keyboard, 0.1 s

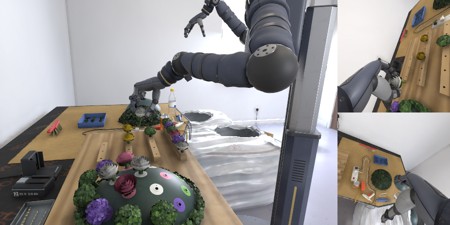R 160 -133 1439, 0 100 0, -93 0 37, 96, tips 15 -12 123, 21 106 124, 4 106 125, -13 107 122, -28 104 102. L -94 185 756, -32 94 -14, 82 20 -53, 37, tips 15 -20 124, 23 -72 125, 6 -73 125, -10 -43 56, -22 -42 51. Base. Camera 471, 0 24 97, 100 -1 0

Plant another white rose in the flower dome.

L> d6 r1 s16 i1 q1 x15
